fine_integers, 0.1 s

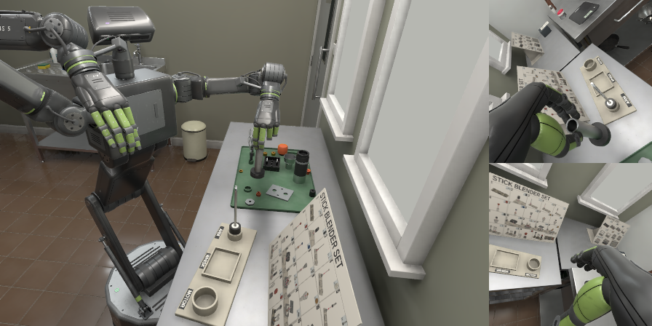R 392 -244 443, 0 0 -100, 100 0 0, 96, tips 15 -12 123, 21 106 124, 4 106 125, -13 107 122, -28 104 102. L 487 157 309, 0 1 -100, -48 88 0, 17, tips 15 -29 124, 24 -60 126, 6 -61 125, -10 -42 56, -22 -42 51. Base. Camera 953 -516 721, -53 68 -51, 78 63 3
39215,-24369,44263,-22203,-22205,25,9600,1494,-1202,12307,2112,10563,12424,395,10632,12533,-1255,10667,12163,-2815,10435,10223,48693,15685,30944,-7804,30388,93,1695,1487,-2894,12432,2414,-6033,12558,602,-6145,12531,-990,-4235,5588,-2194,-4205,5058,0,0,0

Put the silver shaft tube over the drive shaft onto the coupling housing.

39222,-24402,44256,-22204,-22207,13,9600,1492,-1200,12307,2113,10562,12425,393,10631,12533,-1256,10666,12164,-2816,10434,10224,49315,10966,33438,-7804,30368,54,189,1596,-3863,12142,2296,-5417,12372,555,-5664,12308,-1002,-4260,5585,-2143,-4164,5072,-10,16,3
